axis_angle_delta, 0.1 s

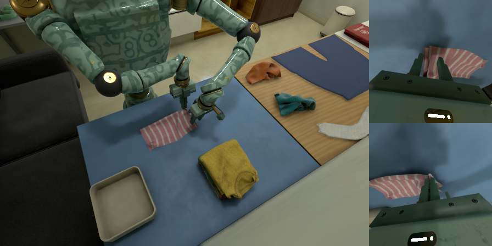R 276 179 66, 26 -1 -97, -9 100 -4, 2. L 364 206 53, -13 -19 -97, 27 -95 15, 35. Base. Camera 795 -32 746, -52 22 -83, 36 93 2

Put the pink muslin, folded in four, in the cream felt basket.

right position: 0.0 0.0 0.0; gripper: 0.3
left position: -0.3 0.1 -0.2; rotation: -0.65 0.51 0.56 0.9
